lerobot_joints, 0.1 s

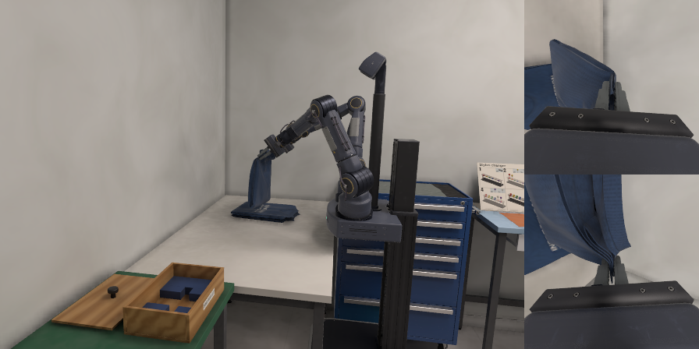R joints -46 -3 -53 116 -67 18 134, 507 -349 369, 78 -16 -61, 61 -2 79, 8. L joints -43 38 8 91 -77 43 -2, 531 -130 369, 77 -17 -61, 62 -4 79, 8. Torso joints 572. Base. Camera 169 1845 614, 17 -97 -17, -98 -18 2
{"right_j1.pos": -45.8, "right_j2.pos": -2.7, "right_j3.pos": -52.8, "right_j4.pos": 116.0, "right_j5.pos": -66.7, "right_j6.pos": 17.7, "right_j7.pos": 133.8, "right_grip.pos": 7, "left_j1.pos": -43.3, "left_j2.pos": 37.8, "left_j3.pos": 7.6, "left_j4.pos": 91.3, "left_j5.pos": -76.6, "left_j6.pos": 43.2, "left_j7.pos": -2.2, "left_grip.pos": 8, "t1.pos": 572.3, "forward.pos": 0.0, "left.pos": 0.0, "turn_left.pos": 0.0}

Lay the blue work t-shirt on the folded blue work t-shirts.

{"right_j1.pos": -42.1, "right_j2.pos": 2.4, "right_j3.pos": -55.9, "right_j4.pos": 113.7, "right_j5.pos": -63.7, "right_j6.pos": 8.4, "right_j7.pos": 131.7, "right_grip.pos": 7, "left_j1.pos": -45.1, "left_j2.pos": 42.1, "left_j3.pos": 5.6, "left_j4.pos": 87.4, "left_j5.pos": -81.4, "left_j6.pos": 42.5, "left_j7.pos": 1.6, "left_grip.pos": 4, "t1.pos": 572.3, "forward.pos": 0.0, "left.pos": -0.2, "turn_left.pos": 0.0}
